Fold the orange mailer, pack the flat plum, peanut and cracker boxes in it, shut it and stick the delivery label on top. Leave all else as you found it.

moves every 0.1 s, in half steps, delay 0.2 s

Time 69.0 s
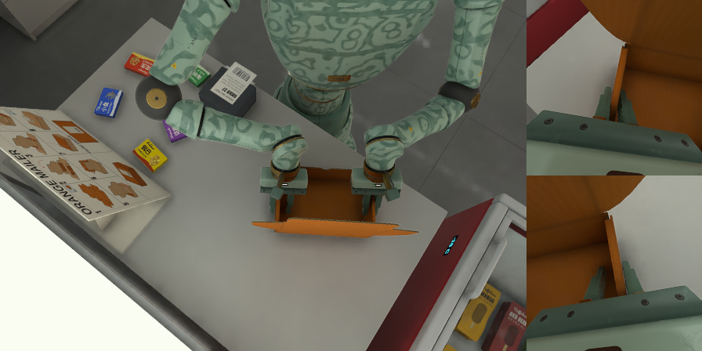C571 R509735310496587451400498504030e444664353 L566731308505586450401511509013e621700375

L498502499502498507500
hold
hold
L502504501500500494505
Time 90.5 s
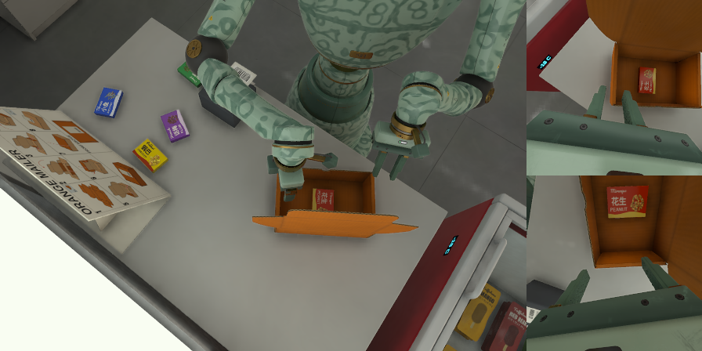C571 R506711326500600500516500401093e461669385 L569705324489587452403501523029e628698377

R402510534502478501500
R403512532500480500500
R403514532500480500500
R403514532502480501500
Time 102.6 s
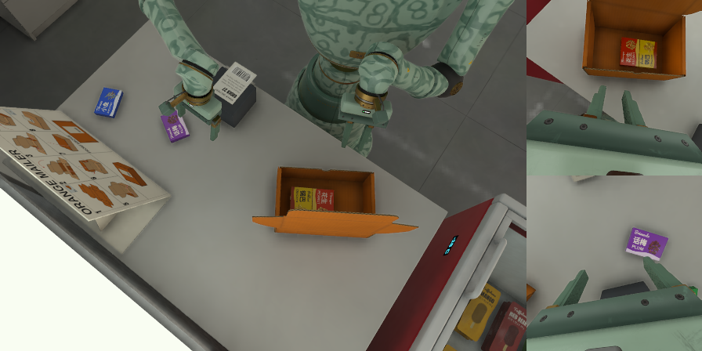C571 R450720366484598489429497571099e431655440 L553710345489587452403501523029e615704389

R448506519496538499500e493460508
R468504511497524501500
R485502505499510502500
hold
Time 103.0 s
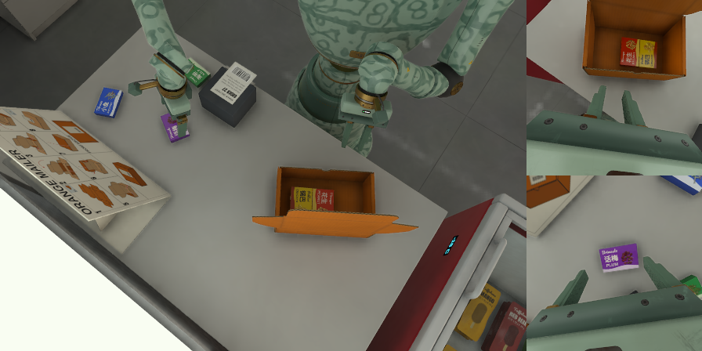C571 R437722371482598491458500591099e429646443 L553710345489587452403501523029e615704389

hold
R501514503500500500500
R500530504
R500548506
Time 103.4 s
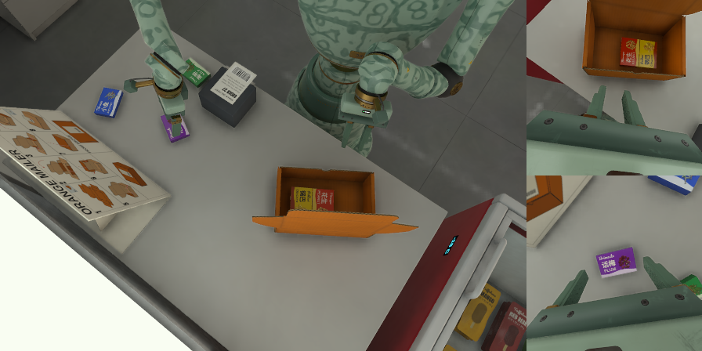C571 R435722371481598491460500592099e429647443 L553710345489587452403501523029e615704389

R498558506
R499550502
R502536501
R502518501
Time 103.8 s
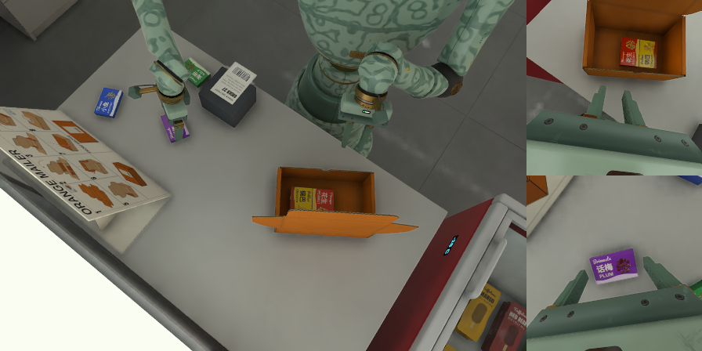C571 R435733373481598492461500592099e431655443 L553710345489587452403501523029e615704389

R499504502500502500500
hold
R500498500500500500497
R502500501500500500496
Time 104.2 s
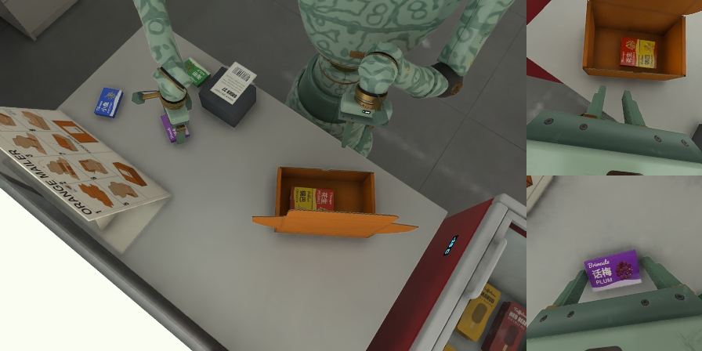C571 R435737373481598492461500592099e432657443 L553710345489587452403501523029e615704389

hold
R500498500500500500497
R500498500
R500498500500500500497
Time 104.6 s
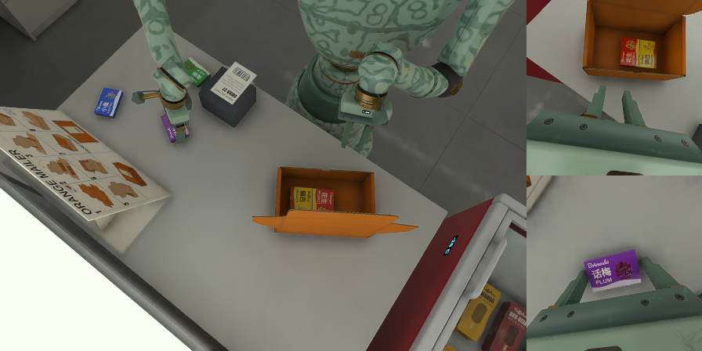C571 R435737373481598492461500592095e432658443 L553710345489587452403501523029e615704389

hold
R500500500500500500497
hold
R502500501500500500497
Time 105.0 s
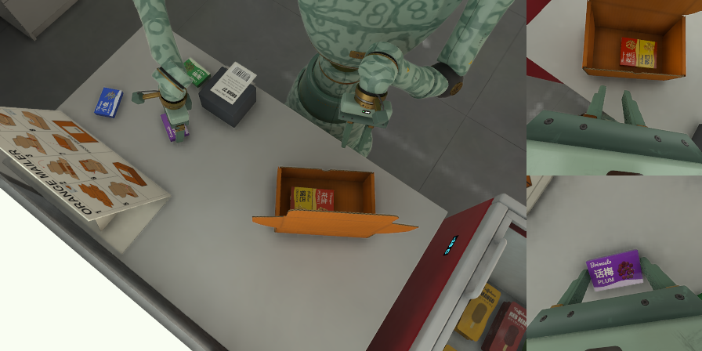C571 R435737373481598492461500592086e432658443 L553710345489587452403501523029e615704389

R502498501
hold
hold
hold
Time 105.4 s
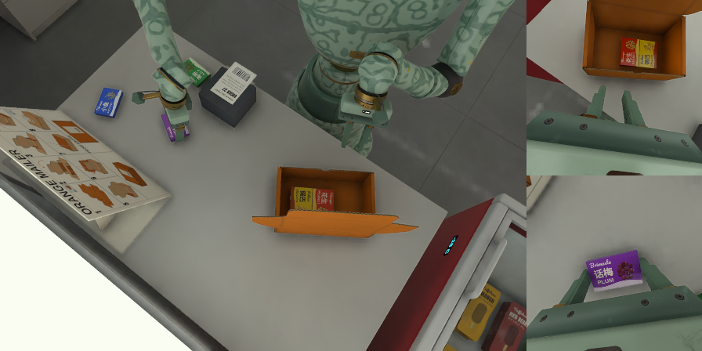C571 R435737373481598492461500592084e432658443 L553710345489587452403501523029e615704389

R500484500
R503466499500498500500
R516456491500488500500
R534454483500476500500
R553464473500466500500
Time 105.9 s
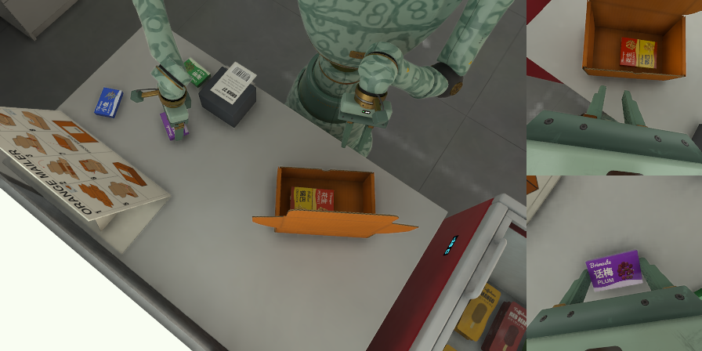C571 R436732372481598492460500591084e431654443 L553710345489587452403501523029e615704389

R567476465500458500500
R579480459500448500500
R588478454500442500500
R592474453500442500500
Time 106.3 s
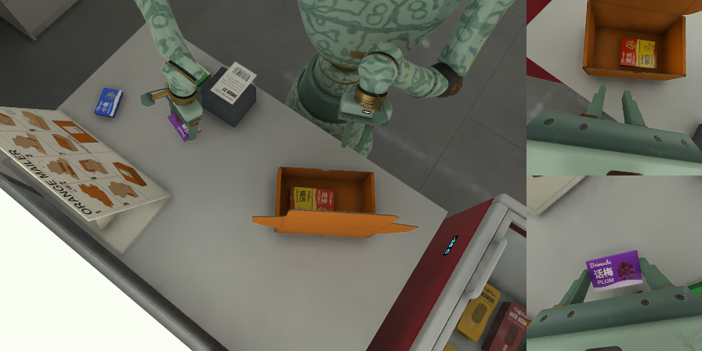C571 R446726367484598487439500579084e432657440 L553710345489587452403501523029e615704389

R593472456500442500500
R591470457500442500500
R593470458500442500500
R593470458500442500500e538536433
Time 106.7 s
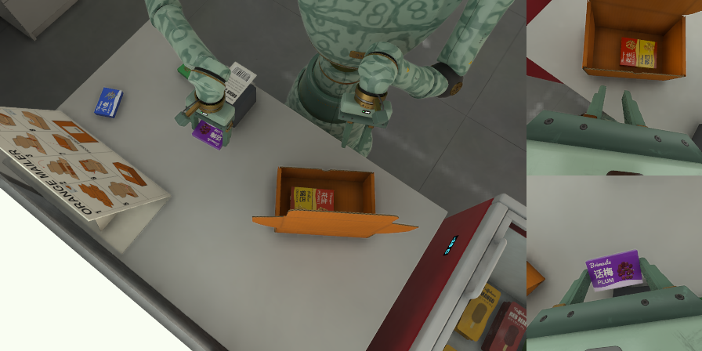C571 R466720357491598482411500545084e437669430 L553710345489587452403501523029e615704389

R592470460500442500500e542530433
R593470458500442500500e545522427
R593470458500442500500e545514425
R593474458501442498500e551512427
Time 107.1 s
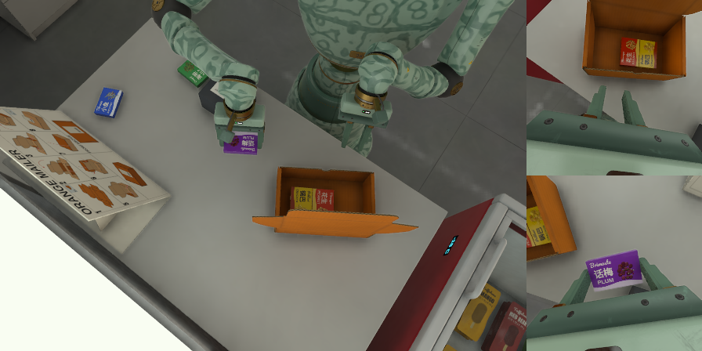C571 R489713346501598480400500495084e448677411 L553710345489587451403501523029e615704389

R593476458499440497500e559510428
R591480457498440499500e564508432
R592486455500440500500e570504432
R590492453500440500500e577504437
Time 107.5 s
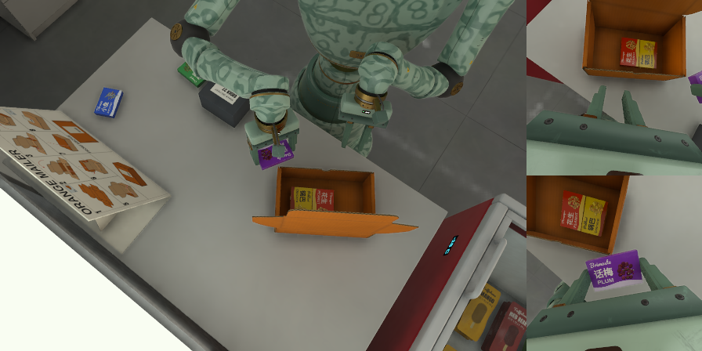C571 R510708337510598482413500451084e461679394 L553710345489587452403501523029e615704389

R590498453500440500500e585504444
R589504452498440499500
R587512450498442499500
R581520449498444499500
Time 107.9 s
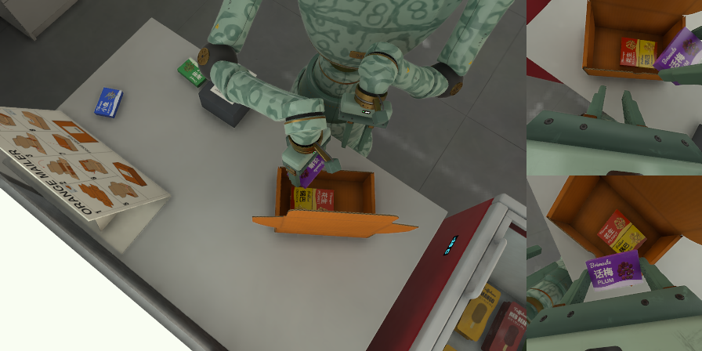C571 R530706326517598489445501417084e479679381 L553710345489587452403501523029e615704389

R576530452498446499500
R561548463498460499500
R545564476498476499500
R528576487498490499500
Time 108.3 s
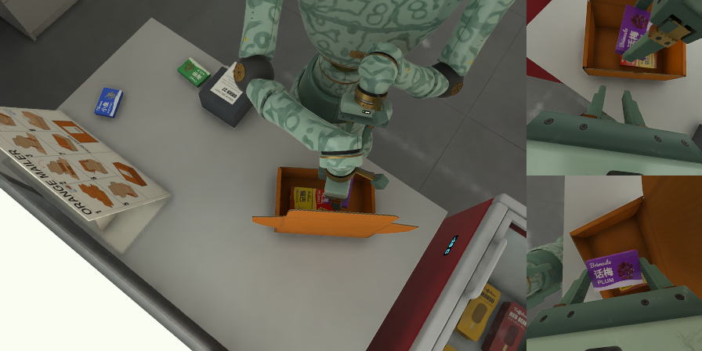C571 R546711316520598497480501402084e495677375 L553710345489587452403501523029e615704389

R515578495
R507568498
R503554499
R495536502
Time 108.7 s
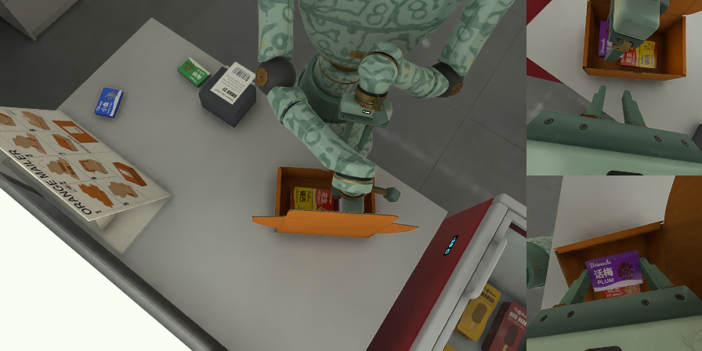C571 R554728313521598499492501400084e506680375 L553710345489587452403501523029e615704389

R486522503
R487510501
R496502500500500500506
hold
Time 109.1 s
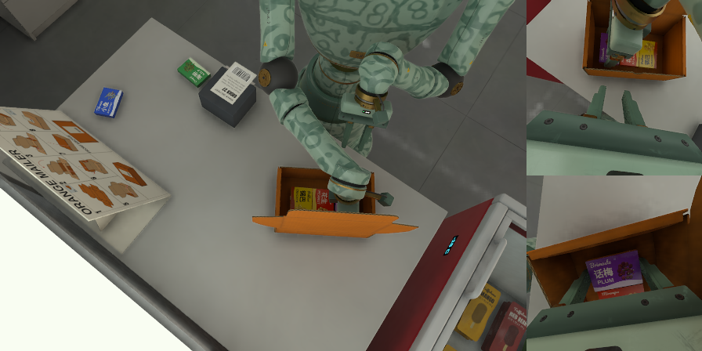C571 R552735313521598499492500400084e506682377 L553710345489587452403501523029e615704389

hold
hold
hold
hold
R497484501 L510496495500504500500
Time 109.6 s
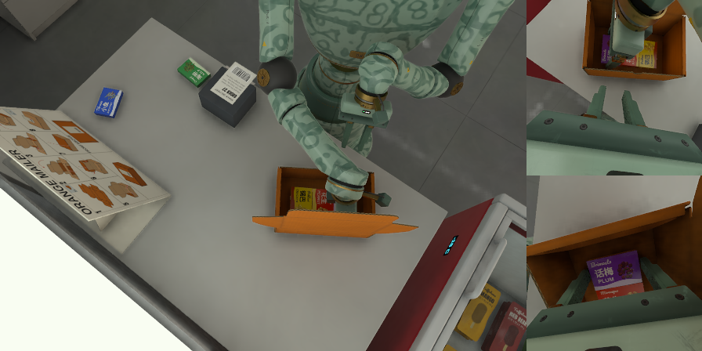C571 R552735313521598499492500400090e506681377 L553710345489587452403501523029e615704389

R496468500 L524490488499510502500
R496444500 L543484478497518503500e568488468
R493422502500500500497 L559478467496526505503e596480459
R489412507 L570474460495530507500
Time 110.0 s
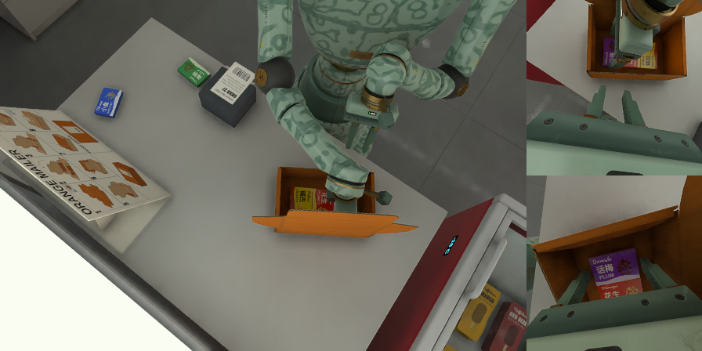C571 R552730313521598499492500400090e505681376 L557709343486587452404500529029e619704388

R485412516 L573474459495532507500
R471426536501498496497 L572472461494532504500
R457442557501498492500 L572472461494532504500
R449452568502498490497 L572472461493534506500
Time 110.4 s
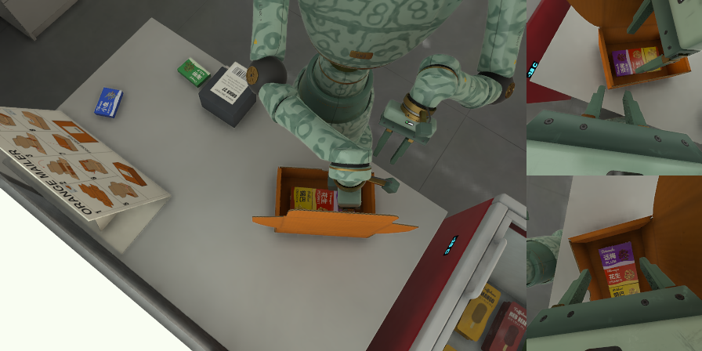C571 R548710317522597498492500400084e496678375 L574703333469584455415497552032e647696380

R448458570502498490500 L574474462493532506503e579470517
R450460571501498492497 L574476462496530505500e565472516
R454464566501498492500 L567478465497528503500e551472513
R465472549503498493497 L548482475495522502500
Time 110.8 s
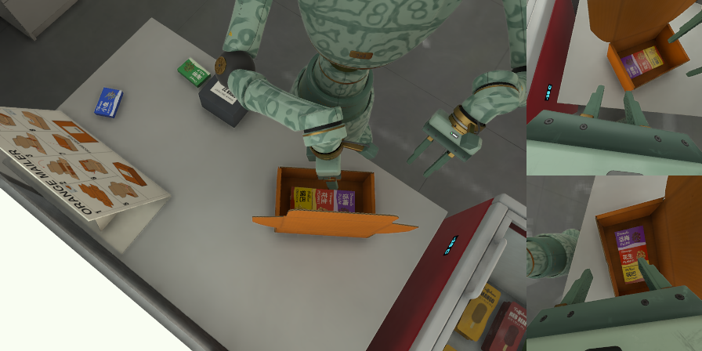C571 R537700332529596497493499400078e477679381 L591698325455581462430495572035e665689383

R477482532504498495500 L529488485497514503500
R489492517503498499497 L515496493
hold
R499500502500500500497
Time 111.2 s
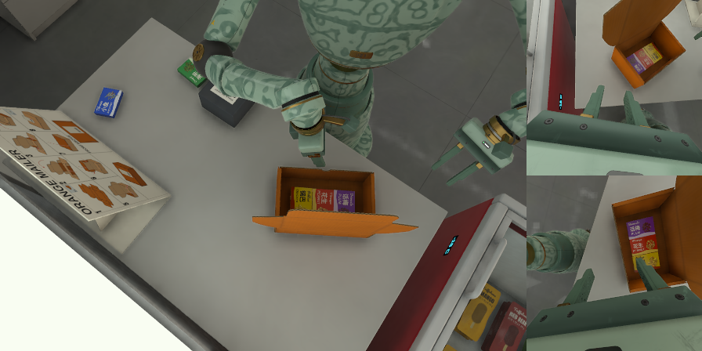C571 R531696339532595498494500400072e469677386 L598695321449579466439495579035e670686385

hold
R500498500501500498497
hold
R502500501500500500497
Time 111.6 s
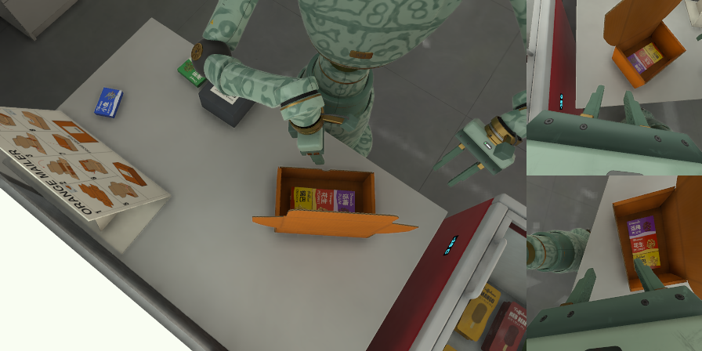C571 R531696339533595498494500400066e468677386 L598695321449579466439495579035e671686385

hold
R499500502500500500497
B500498500
R499498502500500500497 B503490498
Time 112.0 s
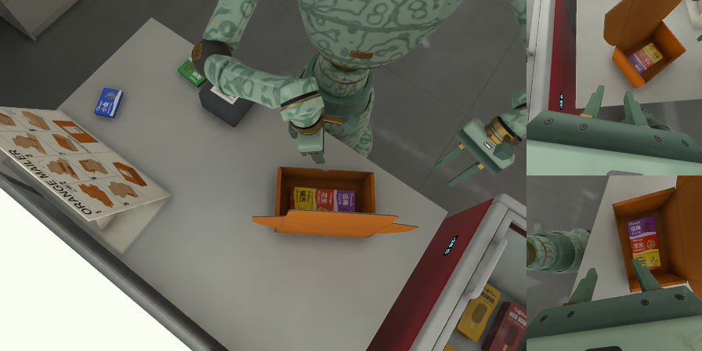C571 R531696339533594498494500400060e469677386 L598695321449579466439495579035e671686385

B507475494
R494500500500500500497 B510461490
R490502498 B511453488
R496500500500500500497 B512452488
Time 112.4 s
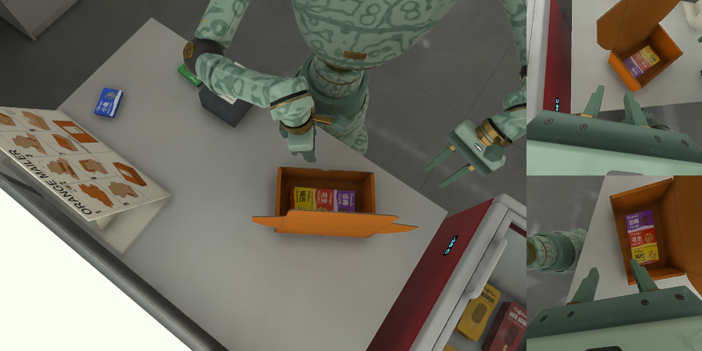C571 R520696339532595498492500400054e457677386 L587695319448579467441495580035e659686382

B511458490
R504498501500500500497 B508470493
B503486496
R506498502500500500497 L506498502
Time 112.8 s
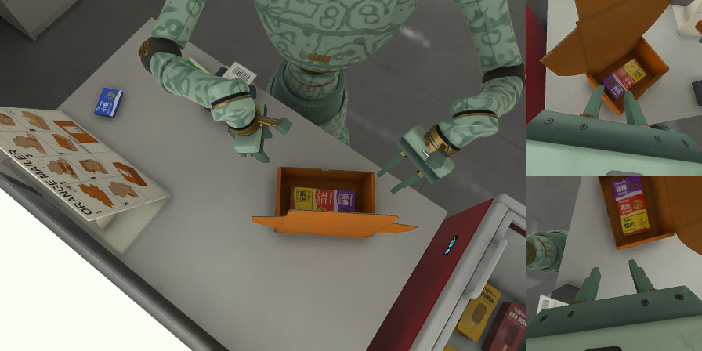C571 R496696338533594497489500401048e437677388 L563695316448579468443495582035e639686377

hold
R504498500499500502497
hold
R497500501500500500497
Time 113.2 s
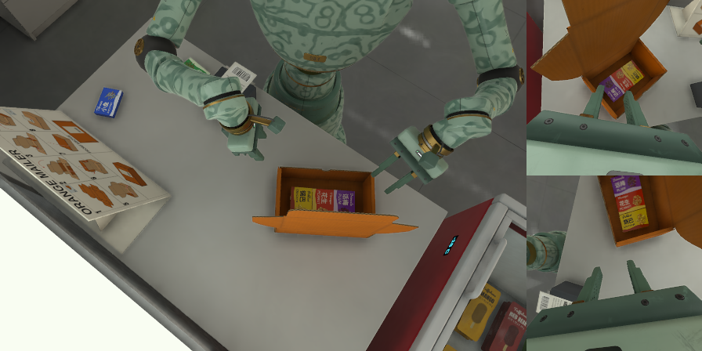C571 R497696338532595497489500401042e436677388 L563695317447579468443495582035e638686377

hold
R502498501500500500497
hold
hold
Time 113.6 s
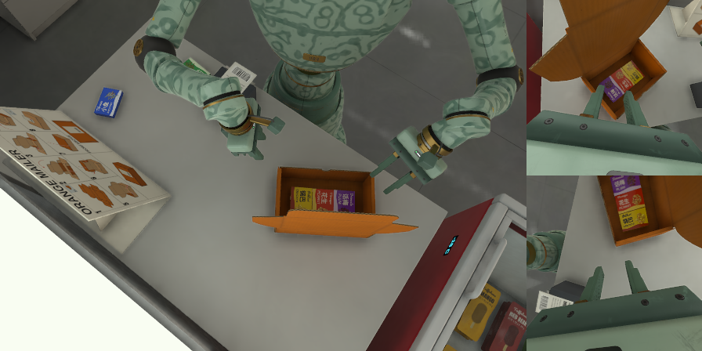C571 R496696338532595497489500401036e436677388 L562695316447579468443495582035e638686377

R493494489 L514500497499506502500
R487488472499500497500 L530500490497514503500
R479480449500498494500 L552500481496526505500
R468472430498498493500 L569500470496538505500e523484507
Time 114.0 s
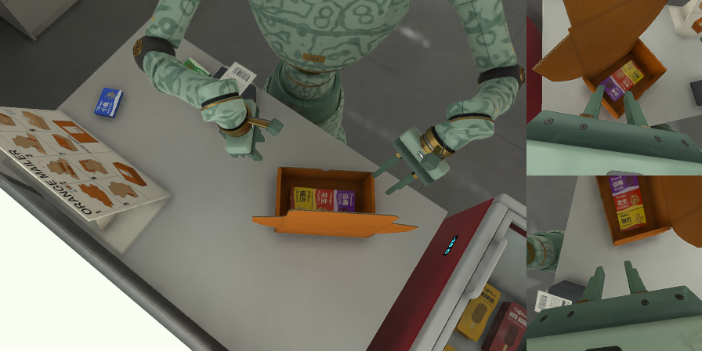C571 R495695336533594496489500401036e436676387 L565695316445578470446495584035e639686377

R461466421498498493500 L574496457495544507500e509480486
R460464419499498491500 L572492446493546508500e496474464
R468466413499500491500 L566488437493546508500e483464442
R480470411496500492500 L554486435493546506500
